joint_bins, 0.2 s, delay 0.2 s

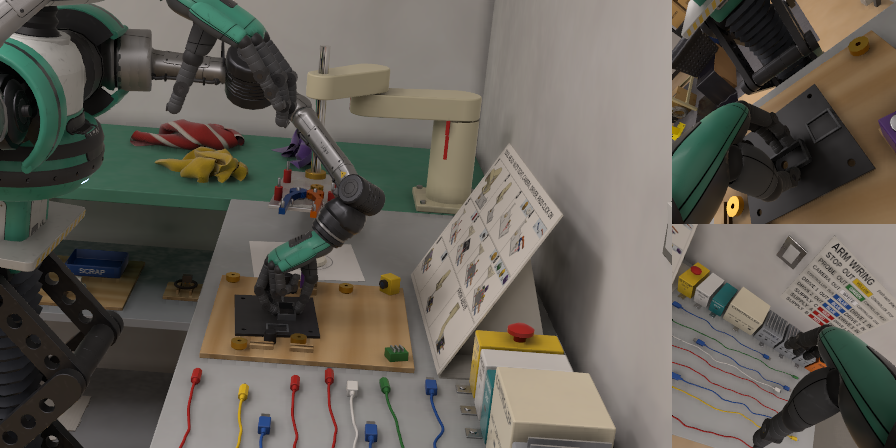R joints 12 98 35 94 98 -95 9, 393 -472 456, 0 0 -100, 100 0 0, 96, tips 15 -12 123, 21 106 124, 4 106 125, -13 107 122, -28 104 102. L joints 96 12 -119 67 -45 85 52, 428 34 28, 1 -1 -100, 99 15 1, 23, tips 15 -29 124, 24 -67 125, 6 -67 125, -9 -40 62, -21 -39 56. Torso joints 293. Base. Camera 566 -1638 713, -4 95 -31, 99 7 8

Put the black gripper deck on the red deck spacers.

128 128 128 128 128 128 128 255 128 128 128 128 128 128 128 128 128 128 128 128 128 128 128 135 132 130 135 130 131 132 21 128 128 128 128 128 128 128 128 128 128 128 127 128 128 127 128 128 128 128
